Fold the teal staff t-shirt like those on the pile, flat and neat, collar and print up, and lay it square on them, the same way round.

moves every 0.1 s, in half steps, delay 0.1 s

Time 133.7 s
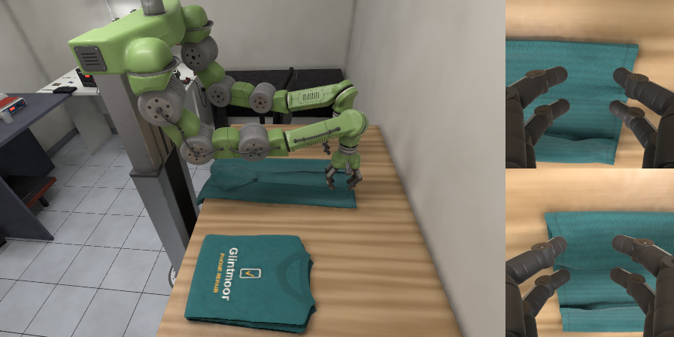C540 R570675437499600500401499513042t518471647i518529646m482529647r482471647e493622433 L577675489500600500599500487042t519529647i518471646m482471647r482529646e503623511

R498540502e504542501 L498540500e504542499
R498534502e504538501 L498534500e504538499
R498520500e504526501 L498518502e504526499
hold
hold
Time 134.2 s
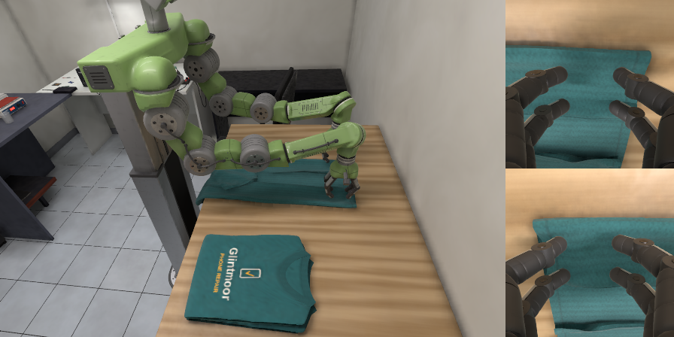C540 R570684437500600500401500513042t518471647i518529646m482529647r482471647e493630433 L577683489500600500599500487042t519529647i518471646m482471647r482529646e503631511

hold
hold
hold
R502500502 L503500496
R506500503 L507500495
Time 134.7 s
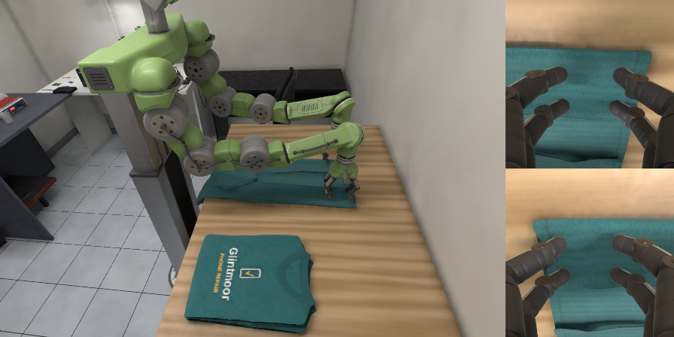C540 R570683437500600500401500513042t518471647i518529646m482529647r482471647e494630433 L577683489500600500599500487042t519529647i518471646m482471647r482529646e503631511

R510500503 L509500493
R512502504 L509504491
R511504506 L511504492
R509506505 L511508492
R510508503 L509508491
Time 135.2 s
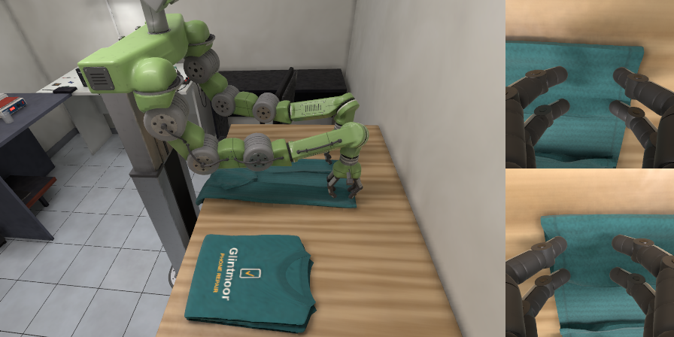C540 R574684439499600500401499513042t518471647i518529646m482529647r482471647e497629434 L580684487500600500599500487042t519529647i518471646m482471647r482529646e507629509

R510510503 L509510493
R509512505 L507512495
R508514503 L505514495
R504516503 L505516497
R502516502 L502516498
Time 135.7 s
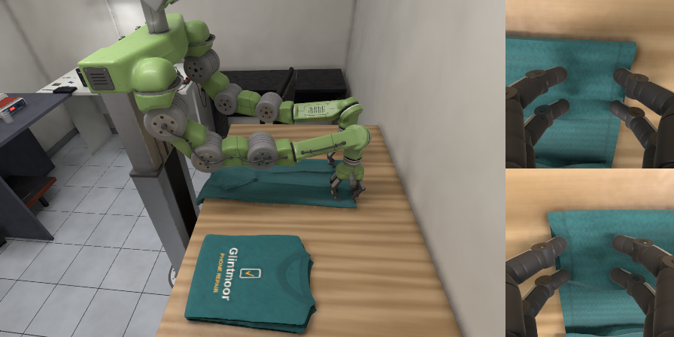C540 R577688439499600500401499513042t518471647i518529646m482529647r482471647e500628434 L583688485500600500599500487042t519529647i518471646m482471647r482529646e509629508

R502516502 L502516498
R500516500 L500514498
R498512500 L498514500
R498510500 L498510500
R498508500 L496508499
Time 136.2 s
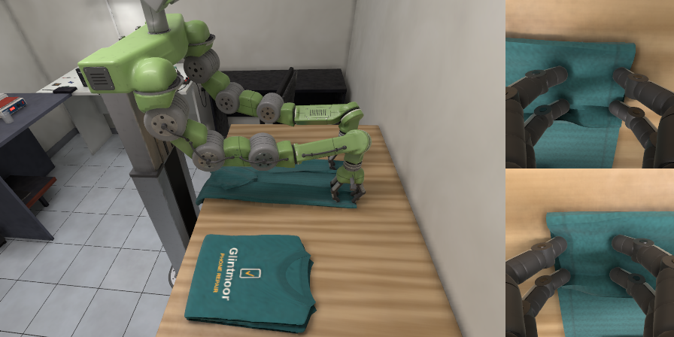C540 R577692440500600500401500513042t518471646i518529646m482529647r482471646e500630435 L584692485500600500599500487042t519529647i518471646m482471647r482529646e510630508

hold
Lr500500501
L498508502
Ri500500501 Lt499500500r500501501
Rt500499501
Rt500504501i500495501m500495500r500504501 Lt500495500i500504500m500505500r500495500
Rt500504500i500495500
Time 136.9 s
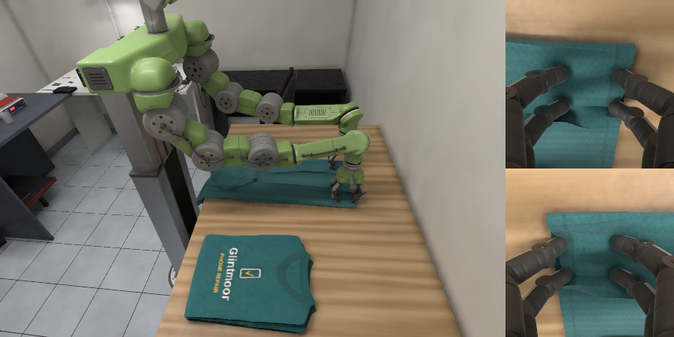C540 R578692440500600500401500513041t518472647i518529647m482529647r482472646e501629435 L584692485501600500599499487042t518529647i518471646m482471647r482528646e510630508

Rt500505500i500494500m500495500r500505501 Lt500495500i500504500
Rt500506500i500494500m500495500r500506500 Lt500495500i500504500m500505500r500495500
Ri500494500m500495500r500506500 Lt500495500i500504500m500505500r500495500
Rt500506500i500494500m500495500r500506500 Lt500495500i500504500m500505500
Rt500506500i500493500m500495500r500506500 L496508501t500495500i500504500m500505500r500496500
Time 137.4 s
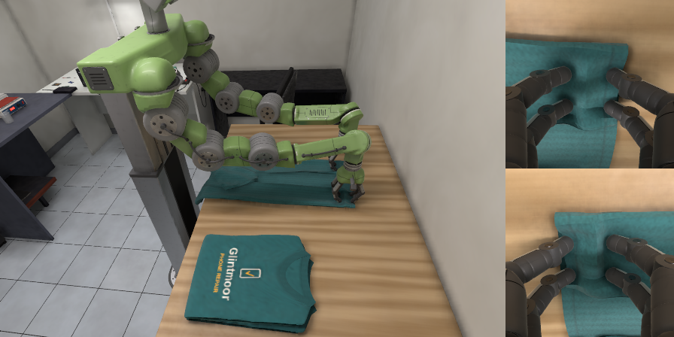C540 R578692440500600500401500513027t518479647i518522647m482523647r482478647e501629435 L584692485501600500599499487029t518521647i518476646m482476647r482522646e510630508

Rt500506500i500494500m500494500r500506500 Lt500495500i500504500m500505500r500496500
Rt500506500i500493500r500506500 Lt500495500i500504500m500505500r500496500
Rt500506500i500493499m500494500r500506500 Lt500495500i500504500m500505500r500496500
Rt500506500i500493499m500494500r500506500 Lt500495500i500504500m500505500r500496500
Rt500506500i500492499m500494500r500506500 Lt500495500i500504500m500505500r500496500
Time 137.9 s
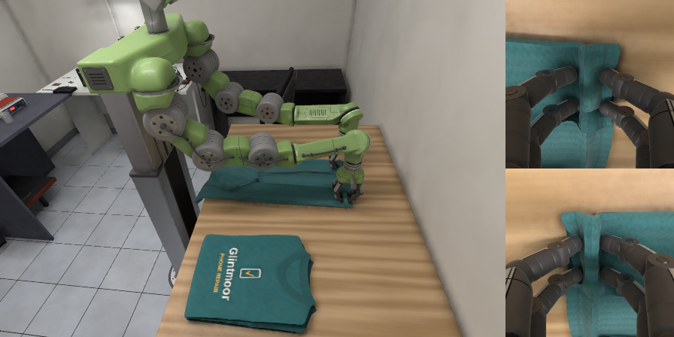C540 R578692440500600500401500513013t518487647i518516648m482517647r482485647e501629435 L584692485501600500599499487018t518515647i518480646m482481647r482517646e510629508

Rt500507499m500493499r500506499 Lt500495500i500504500m500506500r500496500
Rt500507499i500493499m500493499r500507499 Lt500495500i500504500m500506500r500496500
Rt500507499i500497499m500492499r500507499 Lt500495500i500505500m500506500r500496500
Rt500502499m500497499r500507499 Lt500494500i500505500m500507499r500495500
Rt500513493i500480491m500480491r500518491 Lt500494500i500506500m500507499r500495500
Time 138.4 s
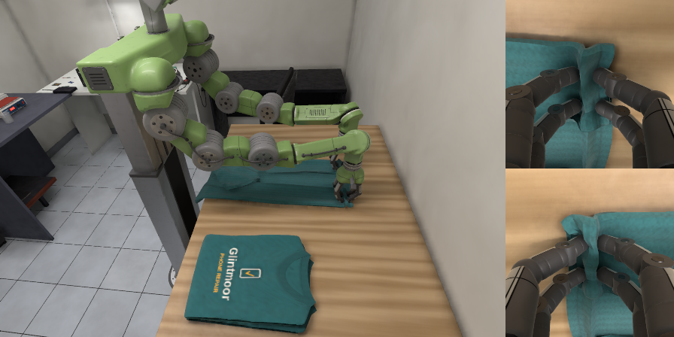C540 R578692440500600500401500513006t518492648i518514648m482514648r482489648e501629435 L584692485501600500599499487010t518509647i518483647m482485648r482513647e510629508

Rt500524486i500463479m500465479r500534479 Lt500499499i500507499m500508499r500495500
Rt500531479i500454467m500456468r500542468 Li500502499r500494500
Rt500530480i500455468m500457469r500540470 Lm500503499r500493500
Rm500458470r500539471 Lr500492499
Rt500529481 Lt500488494i500519492m500519491r500482491
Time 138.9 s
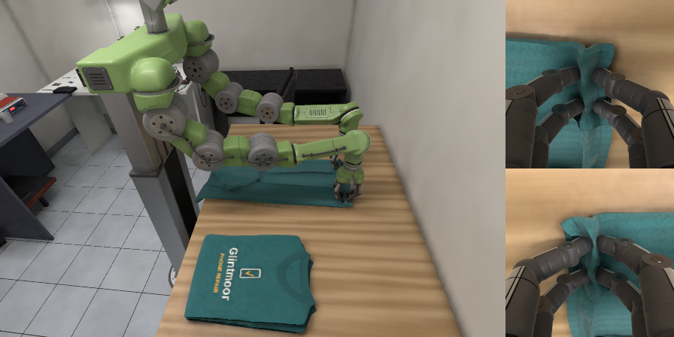C540 R578692440500600500401500513001t518495646i518512647m482511646r482494646e501629435 L584692485501600500599499487009t518509647i518484647m482487648r482511648e510629508

Lt500477487i500534482m500535480r500468479
Lt500469481i500544471m500545468r500459468
Lt500470481
hold
Lt500471481
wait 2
R496498499 L496500501
R496488499500500498500 L496490501500500500500
